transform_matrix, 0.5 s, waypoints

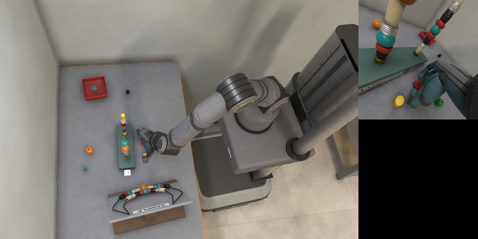R 475 -6 759, 13 4 -99, 30 -95 0, 19, tips 13 17 90, 14 61 92, 5 37 63. Base. Camera 570 431 1959, -19 -38 -90, -97 22 11
matrix: 0.944 0.303 0.133 0.475 0.299 -0.953 0.044 -0.006 0.140 -0.002 -0.990 0.759; gripper: 0.019; thumb: 0.013 0.017 0.090; index: 0.014 0.061 0.092; middle: 0.005 0.037 0.063
base: 0.000 0.000 0.000

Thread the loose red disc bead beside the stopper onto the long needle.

matrix: 0.943 0.303 0.135 0.473 0.299 -0.953 0.046 -0.004 0.143 -0.003 -0.990 0.759; gripper: 0.013; thumb: 0.014 0.022 0.090; index: 0.014 0.056 0.092; middle: 0.006 0.036 0.062
